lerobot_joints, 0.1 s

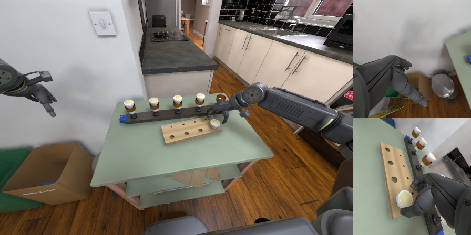R joints 77 71 -78 107 97 -56 -19, 503 -265 81, 0 0 -100, 64 77 0, 57, tips 13 4 104, 20 74 105, 5 74 105, -8 34 55, -18 33 50. L joints 142 66 -132 106 77 -74 66, 527 380 222, 0 0 -100, -88 -48 0, 81, tips 13 10 103, 18 -89 104, 3 -90 105, -11 -90 102, -24 -88 86. Torso joints 599. Base. Head -9 44. Camera 134 -12 492, 70 -11 -70, -15 -99 0
{"right_j1.pos": 76.8, "right_j2.pos": 71.1, "right_j3.pos": -77.7, "right_j4.pos": 106.7, "right_j5.pos": 96.9, "right_j6.pos": -55.5, "right_j7.pos": -18.7, "right_grip.pos": 71, "right_thumb_x.pos": 12.6, "right_thumb_y.pos": 4.5, "right_thumb_z.pos": 104.2, "right_index_x.pos": 19.6, "right_index_y.pos": 74.3, "right_index_z.pos": 105.0, "right_middle_x.pos": 5.0, "right_middle_y.pos": 73.8, "right_middle_z.pos": 105.0, "right_ring_x.pos": -7.9, "right_ring_y.pos": 33.9, "right_ring_z.pos": 55.5, "right_little_x.pos": -17.5, "right_little_y.pos": 33.2, "right_little_z.pos": 49.6, "left_j1.pos": 142.4, "left_j2.pos": 65.7, "left_j3.pos": -132.5, "left_j4.pos": 106.3, "left_j5.pos": 76.8, "left_j6.pos": -74.4, "left_j7.pos": 66.1, "left_grip.pos": 100, "left_thumb_x.pos": 12.6, "left_thumb_y.pos": 10.3, "left_thumb_z.pos": 103.3, "left_index_x.pos": 17.7, "left_index_y.pos": -89.0, "left_index_z.pos": 104.3, "left_middle_x.pos": 3.3, "left_middle_y.pos": -89.5, "left_middle_z.pos": 105.2, "left_ring_x.pos": -10.5, "left_ring_y.pos": -90.1, "left_ring_z.pos": 102.1, "left_little_x.pos": -23.7, "left_little_y.pos": -87.9, "left_little_z.pos": 85.7, "t1.pos": 598.7, "forward.pos": 0.0, "left.pos": 0.0, "turn_left.pos": 0.0, "pan.pos": -8.7, "tilt.pos": 44.4}

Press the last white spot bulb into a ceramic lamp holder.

{"right_j1.pos": 76.1, "right_j2.pos": 71.1, "right_j3.pos": -78.0, "right_j4.pos": 106.6, "right_j5.pos": 96.6, "right_j6.pos": -54.7, "right_j7.pos": -18.9, "right_grip.pos": 69, "right_thumb_x.pos": 12.6, "right_thumb_y.pos": 6.5, "right_thumb_z.pos": 104.2, "right_index_x.pos": 19.6, "right_index_y.pos": 73.3, "right_index_z.pos": 105.0, "right_middle_x.pos": 5.0, "right_middle_y.pos": 74.6, "right_middle_z.pos": 104.9, "right_ring_x.pos": -7.9, "right_ring_y.pos": 33.7, "right_ring_z.pos": 55.0, "right_little_x.pos": -17.3, "right_little_y.pos": 33.2, "right_little_z.pos": 49.6, "left_j1.pos": 142.4, "left_j2.pos": 65.7, "left_j3.pos": -132.5, "left_j4.pos": 106.3, "left_j5.pos": 76.8, "left_j6.pos": -74.4, "left_j7.pos": 66.1, "left_grip.pos": 100, "left_thumb_x.pos": 12.6, "left_thumb_y.pos": 10.3, "left_thumb_z.pos": 103.3, "left_index_x.pos": 17.7, "left_index_y.pos": -89.0, "left_index_z.pos": 104.3, "left_middle_x.pos": 3.3, "left_middle_y.pos": -89.5, "left_middle_z.pos": 105.2, "left_ring_x.pos": -10.5, "left_ring_y.pos": -90.1, "left_ring_z.pos": 102.1, "left_little_x.pos": -23.7, "left_little_y.pos": -87.9, "left_little_z.pos": 85.7, "t1.pos": 598.6, "forward.pos": -0.1, "left.pos": 0.0, "turn_left.pos": 0.0, "pan.pos": -8.8, "tilt.pos": 44.5}
